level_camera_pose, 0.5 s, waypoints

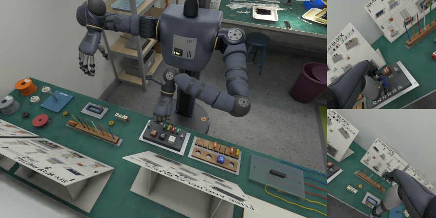R -288 470 614, 0 100 0, -37 0 -93, 96, tips 15 -12 123, 21 106 124, 4 106 125, -13 107 122, -28 104 102. L -27 688 475, 1 100 0, 37 0 93, 14, tips 15 -27 124, 16 -65 125, 7 -45 63, -11 -42 56, -22 -42 51. Base. Camera 796, -1 79 62, 100 2 0
R428618404500600500463500407096t500500500i500500500m500500500r500500500l500500500 L493672369501600500537500593014t500500500i500500500m500500500r500500500l500500500 B500500500

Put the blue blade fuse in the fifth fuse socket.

L493680369500600500538500593000t502483495i502516495m500501501
